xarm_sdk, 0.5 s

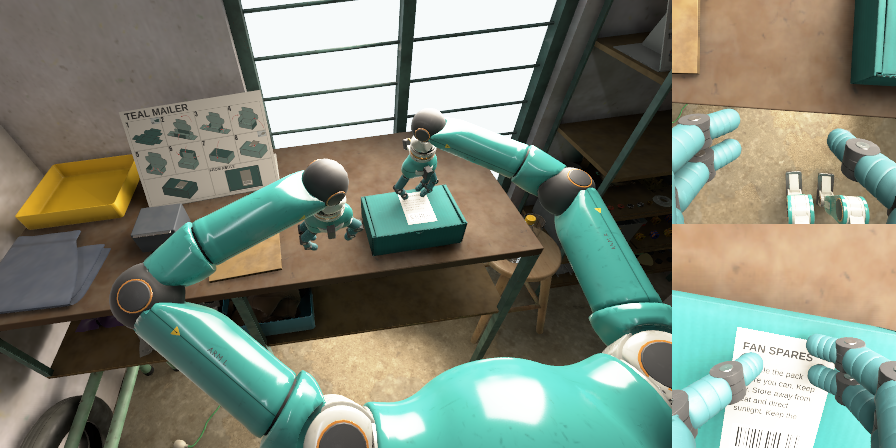R 661 -72 915, 18 -1 -98, 19 -98 4, 29, tips 0 -23 145, 12 23 146, -12 24 146. L 479 179 995, 34 -1 -94, -3 -100 0, 59, tips 0 39 145, 12 -38 146, -12 -38 147. Base. Camera -22 212 1562, 69 -7 -72, -17 -98 -7
right.set_servo_cartesian([660.6, -71.6, 914.7, 177.5, -10.4, 11.6])
right.set_gripper_position(198)
right.move_thumb(0.0, -23.0, 144.6)
right.move_index(11.5, 23.0, 146.5)
right.move_middle(-11.5, 23.9, 145.8)
left.set_servo_cartesian([478.9, 178.9, 995.0, -180.0, -19.9, -1.8])
left.set_gripper_position(399)
left.move_thumb(0.0, 38.7, 145.5)
left.move_index(11.5, -37.7, 146.4)
left.move_middle(-11.5, -37.7, 146.8)
base.move(0.0, 0.0, 0.0)

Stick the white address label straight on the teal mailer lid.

right.set_servo_cartesian([661.2, -72.7, 902.0, 177.6, -10.0, 11.5])
right.set_gripper_position(108)
right.move_thumb(0.0, -15.0, 142.3)
right.move_index(11.5, 15.8, 144.3)
right.move_middle(-11.5, 17.5, 144.6)
left.set_servo_cartesian([481.0, 179.1, 993.7, -180.0, -19.7, -1.7])
left.set_gripper_position(404)
left.move_thumb(0.0, 38.3, 145.4)
left.move_index(11.5, -37.8, 146.3)
left.move_middle(-11.5, -38.4, 146.7)
base.move(0.0, 0.1, 0.0)
